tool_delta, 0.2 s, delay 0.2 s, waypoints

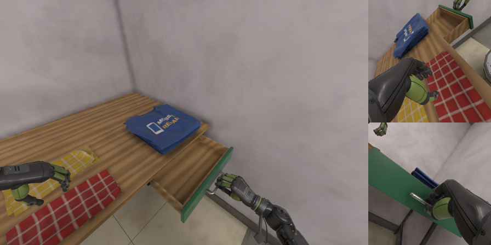R 154 582 334, -65 53 55, -41 -85 32, 3, tips 15 39 124, 21 57 126, 4 58 125, -13 58 122, -28 52 109. L -386 413 210, -1 100 0, -67 -1 -75, 44, tips 15 -18 124, 21 -76 125, 4 -77 125, -12 -77 121, -28 -79 109. Base. Head 0 36. Camera 1295, 0 59 81, 100 0 0

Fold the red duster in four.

R502495490499500501497t506537478i498474488m501489494r501492497l500500500 L500500500500500500501t500500500i500500500m500500500r500500500l500500500 B500500500 E500501
